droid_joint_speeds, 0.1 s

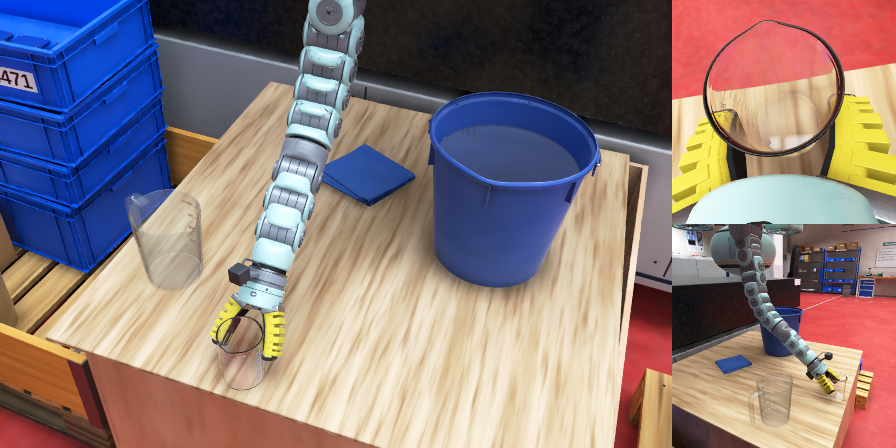R joints -51 4 2 10 -8 -1 12, 518 292 601, 52 56 -65, 73 -68 0, 60. Torso joints 568. Camera 668 974 1444, -30 -70 -65, -93 38 2

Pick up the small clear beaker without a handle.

[-0.04, -0.02, 0.02, 0.03, 0.04, -0.03, 0.02, 0.42, 0.000]
